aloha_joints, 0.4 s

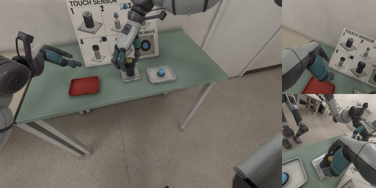R joints 144 53 -115 101 134 -66 -76, 678 -197 80, 0 -2 -100, -33 94 -2, 65, tips 21 15 153, 30 100 155, 5 101 155. L joints 76 37 -37 125 32 -70 93, 755 28 123, 26 -72 -64, -95 -31 -2, 32, tips 21 -22 153, 21 -95 154, 8 -54 93. Torso joints 281. Base. Camera 244 -34 442, 54 -28 -79, -46 -89 0
[1.325, 0.652, -0.650, 2.175, 0.564, -1.223, 1.620, 0.27, 0.021, -0.022, 0.153, 0.021, -0.095, 0.154, 0.008, -0.054, 0.093, 2.516, 0.920, -2.005, 1.757, 2.346, -1.152, -1.328, 0.54, 0.021, 0.015, 0.153, 0.030, 0.100, 0.155, 0.005, 0.101, 0.155, 0.281, 0.000, 0.000, 0.000]

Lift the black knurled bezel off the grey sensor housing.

[1.328, 0.652, -0.650, 2.175, 0.564, -1.226, 1.620, 0.27, 0.021, -0.021, 0.153, 0.021, -0.095, 0.154, 0.008, -0.055, 0.093, 2.686, 1.030, -2.187, 1.964, 2.097, -0.725, -0.619, 0.54, 0.021, 0.015, 0.153, 0.030, 0.100, 0.155, 0.005, 0.101, 0.155, 0.280, 0.000, 0.000, 0.000]
